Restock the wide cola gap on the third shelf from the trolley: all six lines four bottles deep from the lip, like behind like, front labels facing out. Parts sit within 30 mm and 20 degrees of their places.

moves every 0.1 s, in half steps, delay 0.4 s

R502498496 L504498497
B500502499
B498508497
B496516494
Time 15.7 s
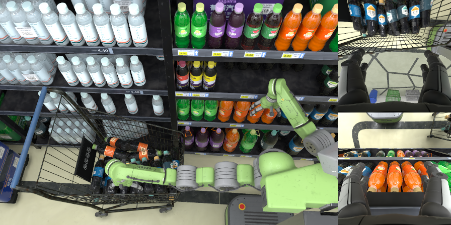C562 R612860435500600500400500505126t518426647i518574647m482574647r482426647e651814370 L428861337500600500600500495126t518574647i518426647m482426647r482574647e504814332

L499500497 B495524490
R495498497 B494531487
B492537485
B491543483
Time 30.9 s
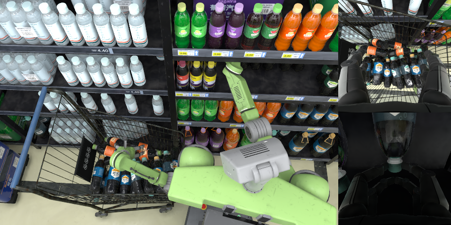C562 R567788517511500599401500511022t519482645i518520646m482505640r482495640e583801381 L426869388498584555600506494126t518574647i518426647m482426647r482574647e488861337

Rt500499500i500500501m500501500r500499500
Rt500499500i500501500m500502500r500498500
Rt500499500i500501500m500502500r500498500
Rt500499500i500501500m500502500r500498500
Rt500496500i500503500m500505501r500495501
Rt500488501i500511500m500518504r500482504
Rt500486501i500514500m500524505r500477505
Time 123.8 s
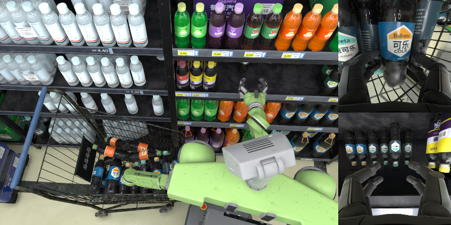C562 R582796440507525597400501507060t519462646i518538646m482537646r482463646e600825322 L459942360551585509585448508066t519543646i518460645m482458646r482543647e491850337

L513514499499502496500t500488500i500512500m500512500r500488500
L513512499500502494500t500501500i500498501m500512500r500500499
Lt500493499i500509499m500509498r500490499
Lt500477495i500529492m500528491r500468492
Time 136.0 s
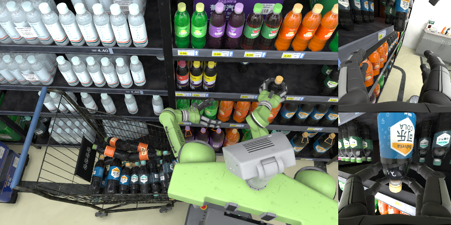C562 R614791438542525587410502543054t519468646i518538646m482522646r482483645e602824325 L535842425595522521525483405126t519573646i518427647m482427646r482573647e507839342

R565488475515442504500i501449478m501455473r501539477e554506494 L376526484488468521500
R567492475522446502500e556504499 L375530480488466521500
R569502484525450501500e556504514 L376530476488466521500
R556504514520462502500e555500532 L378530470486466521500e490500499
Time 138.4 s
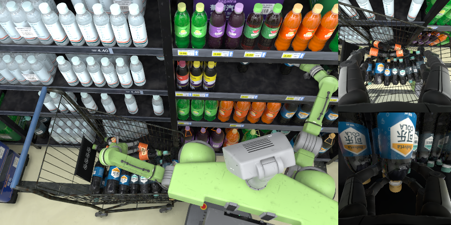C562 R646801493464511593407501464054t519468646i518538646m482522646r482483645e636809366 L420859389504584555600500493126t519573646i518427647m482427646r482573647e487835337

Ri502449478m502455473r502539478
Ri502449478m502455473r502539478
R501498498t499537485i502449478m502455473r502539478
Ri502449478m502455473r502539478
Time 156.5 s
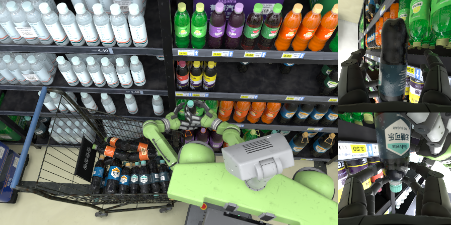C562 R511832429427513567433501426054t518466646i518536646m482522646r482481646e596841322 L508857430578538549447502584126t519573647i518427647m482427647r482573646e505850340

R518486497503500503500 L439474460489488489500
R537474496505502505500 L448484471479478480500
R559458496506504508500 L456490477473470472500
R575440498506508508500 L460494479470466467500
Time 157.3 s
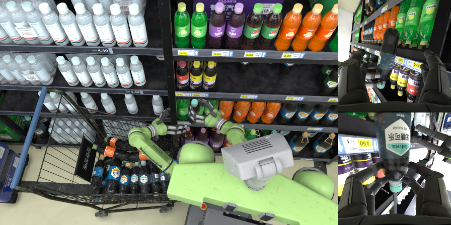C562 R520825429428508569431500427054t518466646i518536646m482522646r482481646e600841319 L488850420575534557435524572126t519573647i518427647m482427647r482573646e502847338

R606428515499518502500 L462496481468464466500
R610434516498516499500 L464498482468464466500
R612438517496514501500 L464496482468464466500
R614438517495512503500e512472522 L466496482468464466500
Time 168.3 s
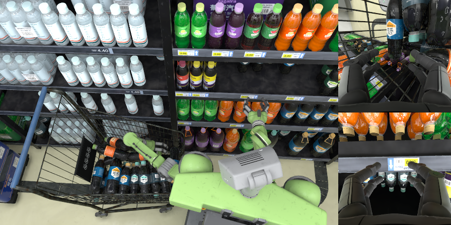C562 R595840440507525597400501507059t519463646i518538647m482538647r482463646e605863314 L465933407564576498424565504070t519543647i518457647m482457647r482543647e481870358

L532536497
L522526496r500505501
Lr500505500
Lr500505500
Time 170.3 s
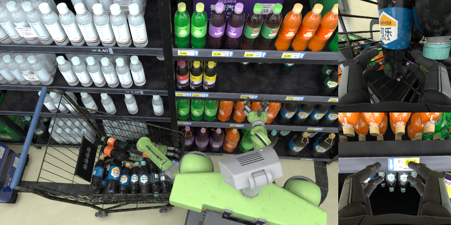C562 R595840440507525597400501507059t519463646i518538647m482538647r482463646e605863314 L481953407564577498424564504069t519542647i518457647m482457647r482544646e489877355

Lt499503500r500501501
Lr500500501
Lt499504500
Lr500499500
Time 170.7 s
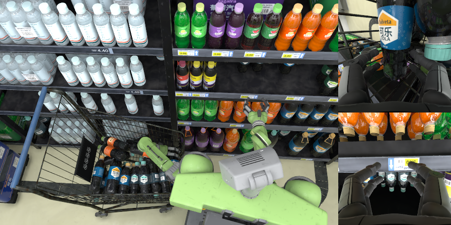C562 R595840440507525597400500507059t519463646i518538647m482538647r482463646e605863314 L482954407563577499423563504067t519541647i518457647m482457647r482545646e490878355

Lt500505500r500498500
Lt500502500i500502500m500502500r500499500
Lt500501500i500507500m500507500r500493500
Lt500500501i500512500m500512500r500488500
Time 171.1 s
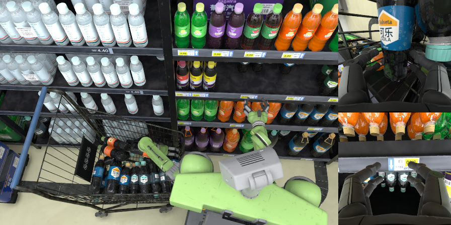C562 R595840440507525597400501507059t519463646i518538647m482538647r482463646e605863314 L482954407563578499422563503067t518541646i518457647m482457647r482546647e490878354

Li500512500m500512500r500488500
Lt500501500i500508500m500512500r500493500
Lt500488498i500516497m500515497r500484498
L504504495t500473493i500535488m500534488r500464490
Lt500461486i500550475m500549475r500447477
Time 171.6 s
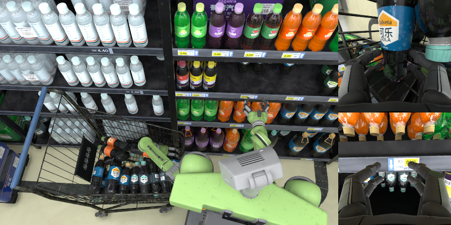C562 R595840440507525597400501507059t519463646i518538647m482538647r482463646e605863314 L482954407563577498423563503060t518540647i518464647m482464647r482540647e490878354

Li500550475m500550475
hold
Lt500464487
hold
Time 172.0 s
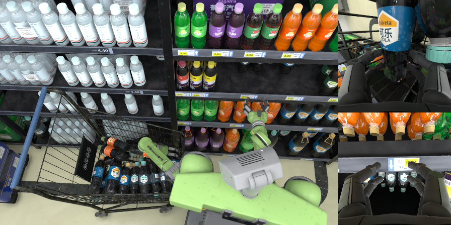C562 R595840440507525597400501507059t519463646i518538647m482538647r482463646e605863314 L482955407564577498423564503055t519537646i518466647m482466647r482538647e490878355

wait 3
L497490495
L493474496
L487460496
L482450499
L475436499
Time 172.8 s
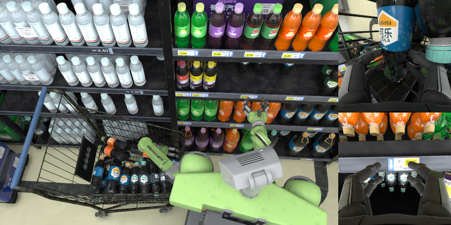C562 R595840440507525597400501507059t519463646i518538647m482538647r482463646e605863314 L482955407564577498423564503054t519537646i518466646m482467647r482537646e490878355

L466420501
L465412500
L466412501
L470422502
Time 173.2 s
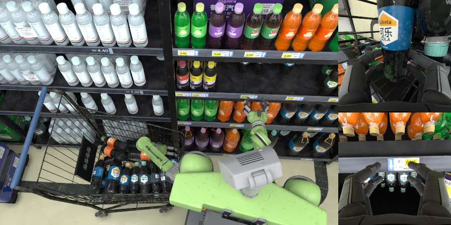C562 R595840440507525597400501507059t519463646i518538647m482538647r482463646e605863314 L480948406565576499424565503054t519537646i518466646m482467646r482537646e491877353

L477438502
L489464501
hold
hold
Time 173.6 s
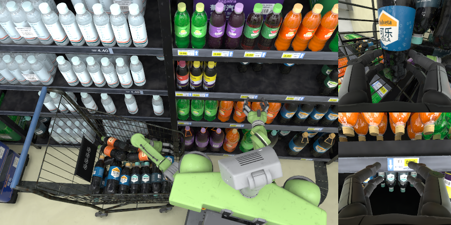C562 R594840440507525597400501507059t519463646i518538647m482538647r482463646e605863314 L473930407565576499424565503054t519537646i518466646m482467646r482537646e487870354

hold
hold
hold
R484498491502496501500t500495500i500504500m500504500r500495500 L491494495498504508500
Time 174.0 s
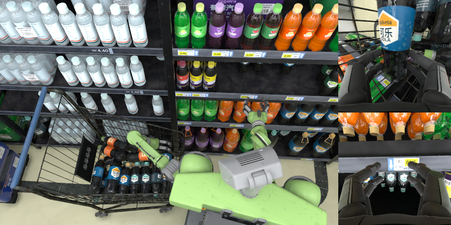C562 R595840440507525597400501507059t519463646i518538647m482538647r482463646e605863314 L471925407565576499424565503054t519537646i518466646m482467646r482537646e486867355

R461498485504492501500t500490500i500510500m500510500r500490500 L481494493497508518500
R432496477505488504500t500485500i500515500m500515499r500485500 L472492490496514528500
R412494471507484504500t500484500i500517500m500517499r500483500 L464490488496518536500
R397494469507478506500t500488500i500513500m500513500 L457486490494524542500
R384496470506472508500m500507500r500493500 L455484491493528546500
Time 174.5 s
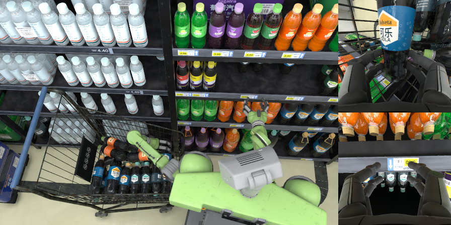C562 R592840439506524597400500506064t519460646i518539647m482540647r482460646e605863313 L470924407562578497422562504054t519537646i518466646m482467646r482537646e486866355

R379494472506468510500 L458480494491532547500
R379492472504466509500 L463478498488534544500
R380488470503464511500 L468476502484538543500
R381486465505462512500 L472474503480538540500
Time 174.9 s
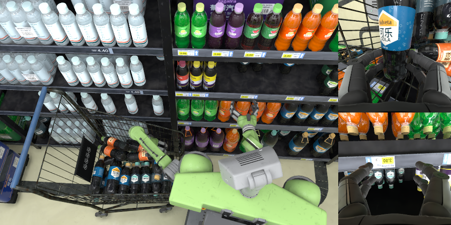C562 R572839434492520598400497493100t519442647i518558647m482558647r482443647e604864311 L461923404538592488409539516054t519537646i518466646m482467646r482537646e490868355

R382488461506462510500 L477470502479536540500
R383488457504464509500 L481468501477536539500
R382492454502466507500 L484464500474534541500
R384496455504466507500 L487458496472530540500
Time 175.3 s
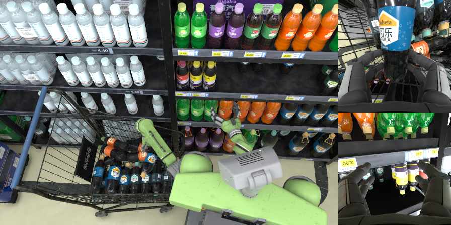C562 R546837428468516594405490469102t519441647i518559647m482559647r482441647e602864312 L452920404502597474408512538054t519537646i518466646m482467646r482537646e494871357

R393498458506470508500 L491452493470528541500
R409498460506474508500 L494448492469526543500
R432500469504480507500 L502444492469524543500
R456500477505486505500 L510440494471524544500
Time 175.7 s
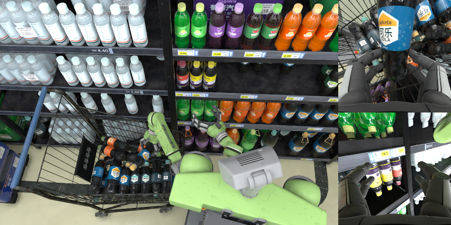C562 R520836419446511583416486447102t519441647i518559647m482559647r482441647e598864315 L447913404468587463419496559054t519537646i518466646m482467646r482537646e499874359

R477500485503492503500 L521438500471526544500
R492498492501496502500 L530440504471528544500
L541442509472532542500
L551446516472534540500
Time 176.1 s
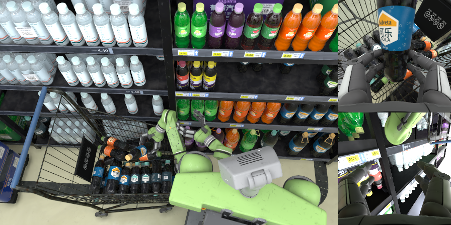C562 R502836412433505574426484434102t519441647i518559647m482559647r482441647e595865317 L445902403437564455435488575054t519537646i518466646m482467646r482537646e505878357

L562450522473536536500
L570456526476540535500
L574458527479544531500
L575460527481544530500
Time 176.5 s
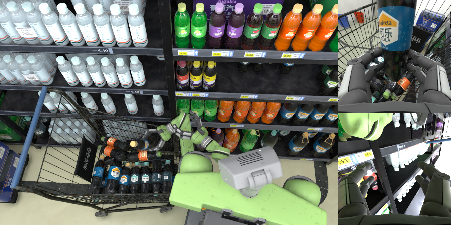C562 R500836411431504572428484432102t519441647i518559647m482559647r482441647e594865317 L450891405416537461454488588054t519537646i518466646m482467646r482537646e510880353

L576462525484546529500
L574462525487548525500
L564462522488546521500
L555464519491540518500
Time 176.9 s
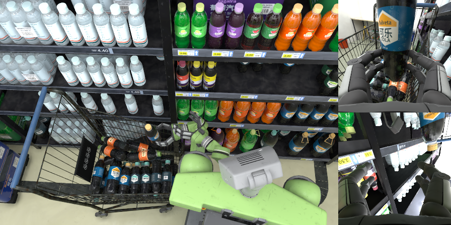C562 R500836411431504572428484432102t519441647i518559647m482559647r482441647e594865317 L466880412401507488487498599054t519537646i518466646m482467646r482537646e514882343

L540472513494530515500
L527480508497520510500
L513488504501512504500
hold
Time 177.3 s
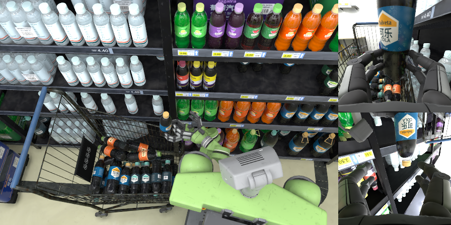C562 R500836411431504572428484432102t519441647i518559647m482559647r482441647e594865317 L480873419403490521520509598054t519537646i518466646m482467647r482537646e512882333

L501494498
hold
hold
hold
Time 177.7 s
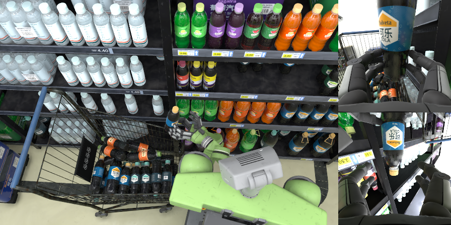C562 R500836411431504572428484432102t519441647i518559647m482559647r482441647e594865317 L485870421407486534532512594054t519537646i518466646m482467647r482537646e511882330

R487504517503494505500t500508500i500495500m500495500r500505500
R471508536507490512500t500513500i500490500m500489500r500511500
R465510544507492512500t500512500i500489500m500488500r500512500
R465506542506494510500i500489500m500488500r500512500
R467500535t500503500i500489500m500488500r500512500 L501496498501500502500
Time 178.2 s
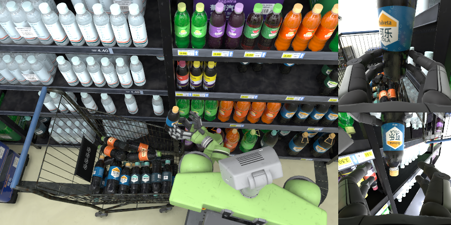C562 R500836411431504572428484432102t519441647i518559647m482559647r482441647e594865317 L485870421407486534532512594054t519537646i518466646m482467647r482537646e511882330

R474496526t500503500i500488500m500488500r500512500 L501496496
R486496513t500505500i500488500m500488500r500512500
Rt500507500i500488500m500488500r500512500
Rt500510500i500496500m500488500r500512500
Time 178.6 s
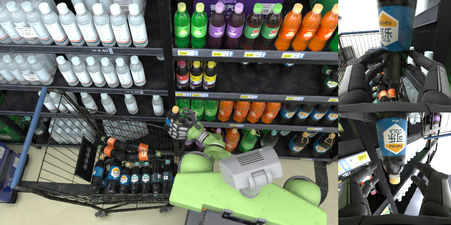C562 R493837420427495568434482427078t519454647i518548647m482546647r482454647e589865324 L485870421407486534532512594054t519537646i518466646m482467647r482537646e511882330

Rt500512500i500501500m500488500r500512500
Rt500499500m500488500r500512500
Rm500488500r500512500
R499498496t500515496i500478495m500482493r500516493
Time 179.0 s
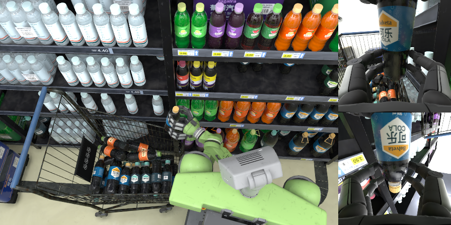C562 R489837424426495568434481427060t519460647i518535647m482532647r482468647e586864328 L485870421407485534532512594054t518537646i518467646m482467647r482537646e511882330

Rt500531491i500460486m500465481r500535481
Rt500540485i500449475m500454468r500547468
Ri500450476m500455470r500545470
Rm500457472r500544472
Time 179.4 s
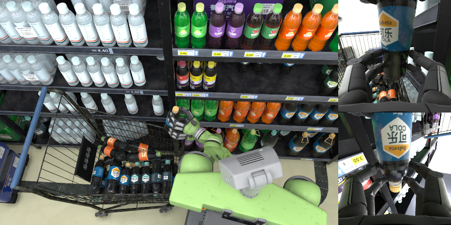C562 R489837424427495568434482427059t519462647i518537647m482522648r482478648e586864328 L485870421407485534532512594054t518537646i518466646m482467646r482537646e511882330

Rr500543472
R501498496
R503496497
R503492497
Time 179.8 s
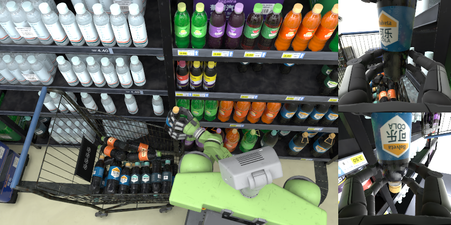C562 R489837424427495568434482427053t519465646i518534646m482519646r482481646e586864328 L485870421407485534532512594054t518536646i518467646m482467647r482537646e511882330

R503490497
R503490497
hold
hold
Lt500481496i500528492m500528491r500472493
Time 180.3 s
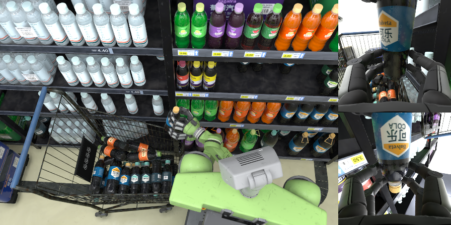C562 R489837424427496568434482427053t519465646i518534646m482519646r482482646e586864328 L485869421407484534532512594054t518536646i518467646m482467647r482537646e511882330

Lt499500500i500501500m500501500r500499500
Lt500501500i500499500m500499500r500501500
Lt500501500i500499500m500499500r500501500
Rm500458473r500542473 L503500497t500501500i500499500m500499500r500501500
Lt500502500i500499500m500498500r500501500
Lt500508500i500490500m500489500r500508500
Lt500513500i500485500m500484500r500513500
L501498498t500516501i500482500m500482500r500516500
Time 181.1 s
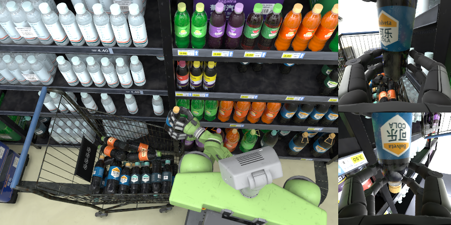C562 R489836424427495568434482427053t519465646i518534646m482519646r482482645e586864328 L485869421407484534532512594060t518540646i518464646m482464647r482540646e511882330

Lt500516501i500482500m500482500r500517500
Lt500518500i500482500m500483499r500517500
Lt500515500i500483500m500483500r500516500
Lt500507500r500509500
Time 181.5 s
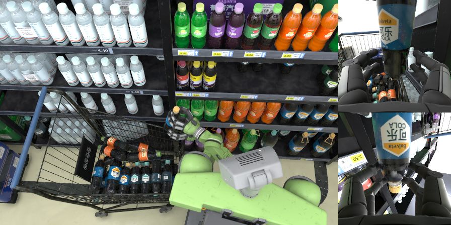C562 R489836424427495568434482427053t519465646i518534646m482519645r482482645e586864328 L485870421407485534532512594082t518550646i518452647m482452647r482550647e511882330

Lt500503500m500495500
hold
hold
Rt499538485m500458474r500542474
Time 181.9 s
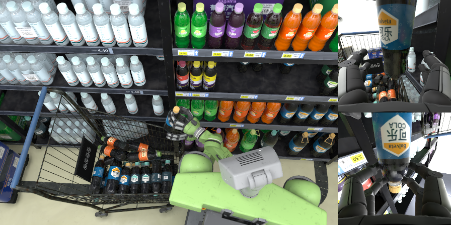C562 R489836424427495568434482427053t519465646i518534646m482519645r482482645e586864328 L485870421407485534532512594126t518572647i518428647m482427647r482573647e511882330

hold
L512500493
L531502486
L552506479
L570508472
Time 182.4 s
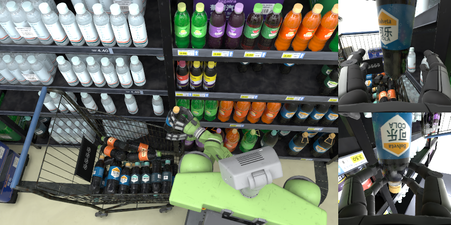C562 R489836424427495568434482427053t519465646i518534646m482519646r482482645e586864328 L485870421407485534532512594126t518573647i518427647m482427647r482573647e511882330

R501486502 L558512471509496496500
R501470511503500503500 L522512475525492491500
R500444523507500504500 L481512480539486486500
R499422535510500503500 L455512481547482486500
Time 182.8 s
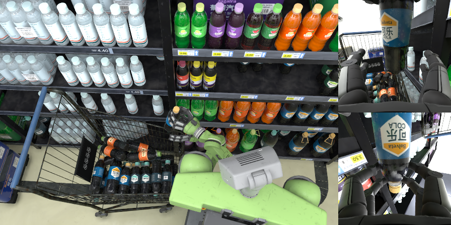C562 R489836424427495568434482427053t519465646i518534646m482519646r482482645e586864328 L491870419407485534532512594126t518573647i518427647m482427647r482573647e511882331

R507400541512500503500 L447510483554482486500
R526390542512500503500 L445510482556482487500
R553394534510500501500m500458475r500541475 L447510483555482488500
R583408521507500498500 L449512482555482488500
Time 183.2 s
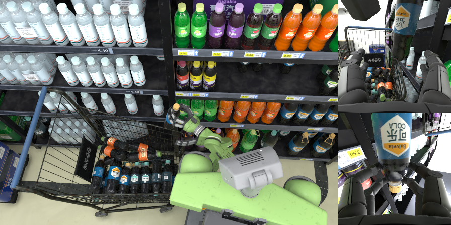C562 R489828428427492567434483426053t519465646i518534646m482519646r482482645e582860333 L495874414404485525526490596126t518573647i518427647m482427647r482573647e513883334

R606430507504498495500 L450512484555482488500
R621450492500496492500 L450512484555482490500
R627468486498496491500 L450514484555482490500
R628476480498498491500 L450514486555482488500
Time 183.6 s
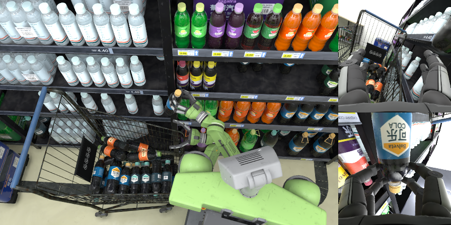C562 R494810436427487567435488425053t519465646i518534646m482519646r482482645e581855340 L484876411401487509513456589126t518573647i518427647m482427647r482573647e513883335

R626478479496498491500 L450516486555480488500
R626476481496500493500 L452516487555480490500
R627472486498502493500 L453514489553478490500
R626468487500504492500 L455514490553476490500
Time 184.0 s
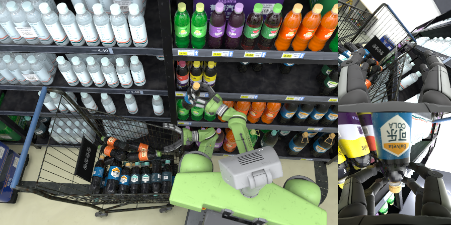C562 R518799436425491565436492424053t519465646i518534646m482519646r482482645e590854341 L473880407400494492499424565126t518573647i518427647m482427647r482573647e513883338

R625464489500506492500 L455514490553476490500
R627466492500510494500 L458516488553476490500
R625466491499512496500 L460514489551474489500
R625466491501514496500e546478500 L460512489551472489500
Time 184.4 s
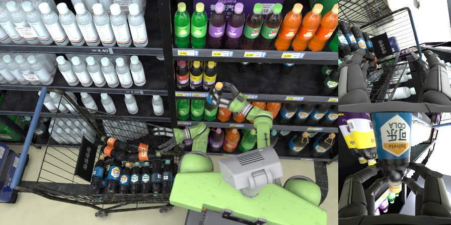C562 R548794432424498565435495424053t519465646i518534646m482519646r482482645e603852340 L461884404404510476484405525126t518573647i518427647m482427647r482573647e513883344

R627470492501518496500e547476496 L460512489550472491500
R626476494499520498500 L461512489548472491500e486498521
R626484494498524499500 L463512490548470491500
R628490494498526499500 L465510490548468491500
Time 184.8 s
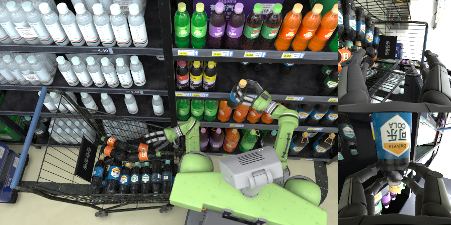C562 R571788431428501569431498428053t519465646i518534646m482519646r482482645e611849341 L454888402409526466476403490126t518573647i518427647m482427647r482573647e511882347

R630498497496528501500t500539484i500450475r500541476 L467508493548468491500
R629506499495528503500e533494480 L467510491547468488500e487494509
R628512503497530503500 L468510489547466488500e478494512
R626516508495530503500 L470506489544464490500
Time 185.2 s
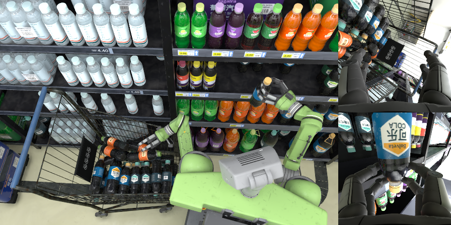C562 R597783430438503579421500438053t519465646i518534646m482519646r482482645e620845340 L446891400420545460477416452126t518573647i518427647m482427647r482573647e508881351

R625518514496530501500m500459476 L472506490544464490500
R626518519496530499500 L474506491544464490500
R621518519494528498500 L474506491545464488500
R612516523494524498500 L476504491543462487500
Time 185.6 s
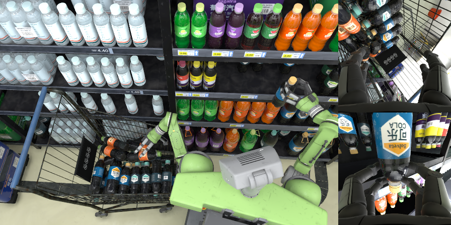C562 R628785430457505590410498457053t519465646i518534646m482519646r482482645e630844337 L438895398436566462489443419126t518573647i518427647m482427647r482573647e502879354

R583512538496518499500 L476502489541462487500
R545506560 L477500492541462487500
R516500577500506500500 L477500492541462487500
R505498585 L479502492540462484500
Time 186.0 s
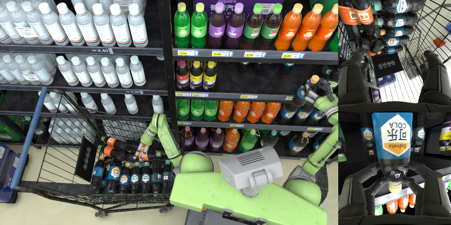C562 R654788434475509596403499475053t519465646i518534646m482519646r482482645e637842338 L433896397451582471510472404126t518573647i518427647m482427647r482573647e497877355

R503504584 L480500490540460484500
R503512584i501450475m501459476r501540477 L482496489538458482500
R505522587 L484494489538460482500
R506530589 L485494487536460481500
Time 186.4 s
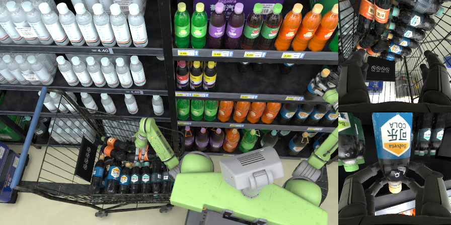C562 R663790447481511598402499481053t519465646i518534646m482519646r482482645e640837346 L429897396466593485535498406126t518573647i518427647m482427647r482573647e493875352

R506536589 L487494488535460479500
R503536584 L487492488536458477500
R502528573 L487490486534458476500
R502518561 L488488484532460476500
